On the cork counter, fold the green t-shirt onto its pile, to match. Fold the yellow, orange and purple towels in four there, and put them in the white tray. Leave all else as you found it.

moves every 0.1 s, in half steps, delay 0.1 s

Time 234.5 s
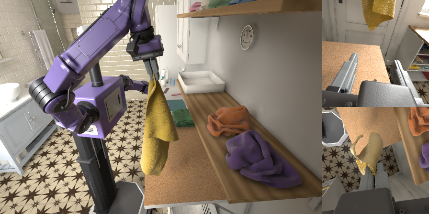C528 R493544387519596519598482489007e420544360 L494649459489517402401500511059e458626585

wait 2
R501500501500494500500 L499496493500502500500
R501500504500488500500 L497492484500504500500
R503500506500478500500 L495484470500506500500
R502500509500474500500 L493480463500508500500
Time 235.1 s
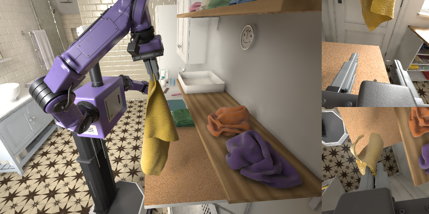C528 R493544388519596520598482494007e421544360 L493648457488517402401500512059e460627583

R502500509500470500500 L492478459499508499500
R504500510500470500500 L492478459497508500500
R502498509500468500500e521504505 L492478459499508501500
R504498510500468500500 L492478459499508501500
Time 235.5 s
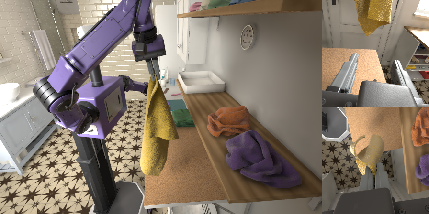C528 R494544389515596523598482509007e422544361 L492645451484516403401500517059e464629579

R502500509500468500500 L492478459500510500500
R504500510500468500500 L491478457499510499500
R502500509500468500500e506492513 L492478459499508499500
R502500509500468500500e506490516 L489478458499508501500
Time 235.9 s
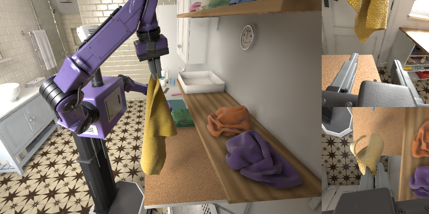C528 R494544391510596525594483528007e426545362 L491641443478516404403500522059e470630573

R502500509500470500500e503488519 L491478460499508501500
R502500509500470500500e505488520 L491478460500510500500
R502500509500470500500e503486521 L492478459499508499500
R502500509500470500500e503486521 L494478460499508499500
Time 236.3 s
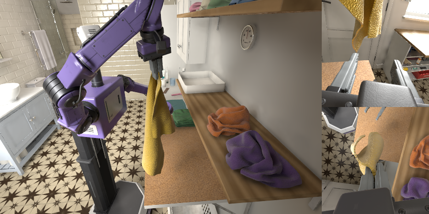C528 R495544392505596527587483546007e427542366 L489637436473515405404500528059e475631567

R503500506500474500500e503488521 L493482466499508501500
R501500504500478500500 L494484473
L497490484
hold
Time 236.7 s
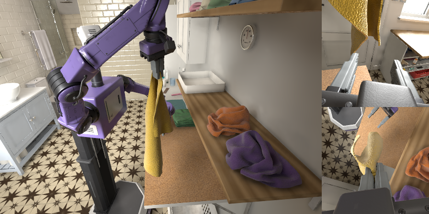C528 R495544394500596527577483561007e428540370 L488633429468514406405500533059e480631560

hold
R499498501
hold
hold
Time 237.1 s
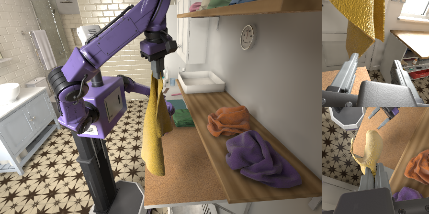C528 R495544394500596527577483561007e428540370 L488633428468514406405500532059e480631560

hold
hold
hold
hold
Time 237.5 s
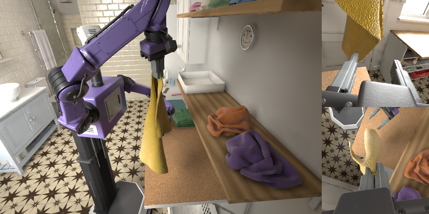C528 R495544394500596527577483561007e428540370 L488633428468514406405500532059e480631560

hold
hold
hold
R500500500
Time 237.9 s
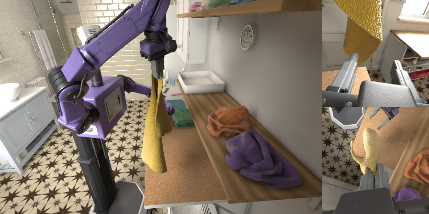C528 R495544394500596527577483561007e428540370 L488633428468514406405500532059e480631560

hold
hold
hold
hold
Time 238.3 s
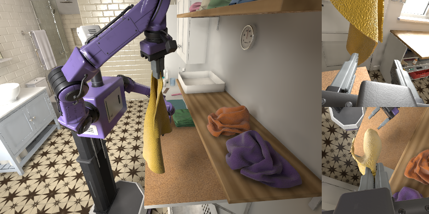C528 R495544394500596527577483561007e428540370 L488633428468514406405500532059e480631560

hold
hold
hold
hold
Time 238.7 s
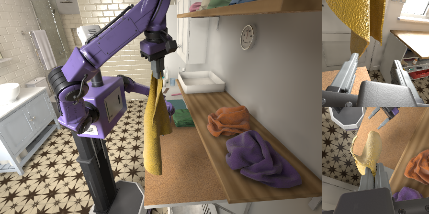C528 R495544394500596527577483561007e428540370 L488633428468514406405500532059e480631560

hold
hold
hold
hold
